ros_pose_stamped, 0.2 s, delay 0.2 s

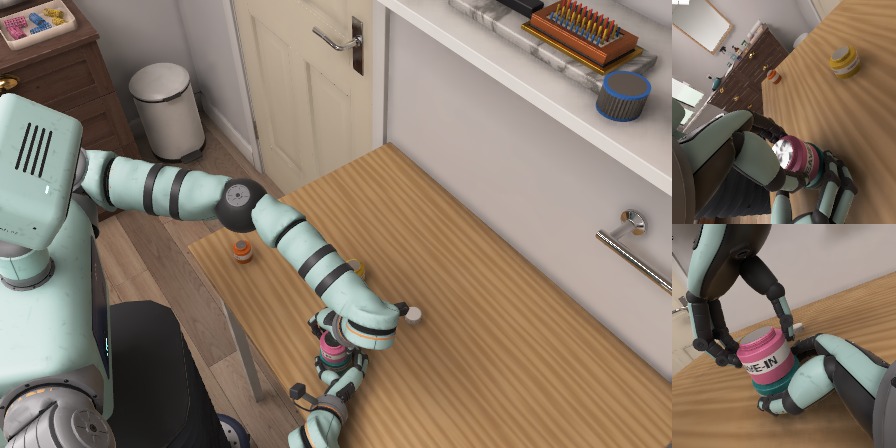R 460 -43 20, -8 93 -37, 100 9 1, 52, tips 14 8 105, 18 72 105, 4 74 105. L 463 -41 71, 0 -1 -100, 55 -84 0, 46, tips 14 -8 104, 17 -67 105, 3 -68 105. Base. Camera 353 -604 1062, 14 64 -76, 96 -27 -4
right_pose: {position: {x: 0.4604, y: -0.0432, z: 0.0201}, orientation: {x: -0.556, y: -0.612, z: -0.381, w: 0.414}}
right_gripper: {position: 0.0521}
right_thumb: {thumb_x: 0.0138, thumb_y: 0.0082, thumb_z: 0.1046}
right_index: {index_x: 0.0183, index_y: 0.0723, index_z: 0.1053}
right_middle: {middle_x: 0.0040, middle_y: 0.0735, middle_z: 0.1050}
left_pose: {position: {x: 0.4632, y: -0.0407, z: 0.0707}, orientation: {x: 0.959, y: 0.285, z: -0.003, w: 0.002}}
left_gripper: {position: 0.0464}
left_thumb: {thumb_x: 0.0135, thumb_y: -0.0084, thumb_z: 0.1043}
left_index: {index_x: 0.0175, index_y: -0.0670, index_z: 0.1055}
left_middle: {middle_x: 0.0033, middle_y: -0.0676, middle_z: 0.1053}
base: {forward: 0.0000, left: 0.0000, turn_left: 0.000}

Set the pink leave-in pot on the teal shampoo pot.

right_pose: {position: {x: 0.4606, y: -0.0436, z: 0.0174}, orientation: {x: -0.558, y: -0.612, z: -0.379, w: 0.413}}
right_gripper: {position: 0.0373}
right_thumb: {thumb_x: 0.0132, thumb_y: 0.0394, thumb_z: 0.0976}
right_index: {index_x: 0.0169, index_y: 0.0499, index_z: 0.1022}
right_middle: {middle_x: 0.0034, middle_y: 0.0622, middle_z: 0.1032}
left_pose: {position: {x: 0.4641, y: -0.0420, z: 0.0691}, orientation: {x: 0.993, y: -0.122, z: 0.000, w: -0.002}}
left_gripper: {position: 0.0313}
left_thumb: {thumb_x: 0.0128, thumb_y: -0.0241, thumb_z: 0.1024}
left_index: {index_x: 0.0169, index_y: -0.0583, index_z: 0.1046}
left_middle: {middle_x: 0.0039, middle_y: -0.0622, middle_z: 0.1044}
